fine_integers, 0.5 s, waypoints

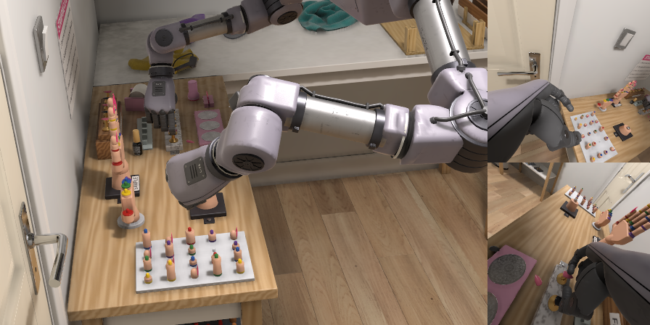R 347 -437 41, -4 -12 -99, 31 94 -13, 10, tips 16 28 108, 22 62 105, 5 43 74, -11 40 66, -27 38 59. L 441 312 310, -29 -67 -69, -96 25 16, 24, tips 15 -20 125, 23 -73 125, 5 -43 74, -11 -40 66, -27 -38 59. Base. Camera 675 1431 949, -24 -85 -47, -96 29 -5
34750,-43732,4065,-4943,-30727,1941,971,1557,2802,10835,2240,6235,10512,500,4312,7431,-1127,3967,6602,-2709,3779,5899,44081,31236,30984,15158,-18316,4679,2352,1483,-1957,12475,2280,-7275,12522,500,-4343,7435,-1133,-4035,6599,-2712,-3798,5946,0,0,0

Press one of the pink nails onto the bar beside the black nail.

34512,-44282,3782,-4982,-30690,2167,1316,1562,2735,10842,2240,6881,11570,500,4313,7442,-1155,4012,6557,-2732,3794,5877,44044,31171,30996,15154,-18312,4680,2339,1446,-1936,12437,2261,-7270,12519,500,-4341,7379,-1130,-4015,6563,-2692,-3802,5954,13,-6,-1
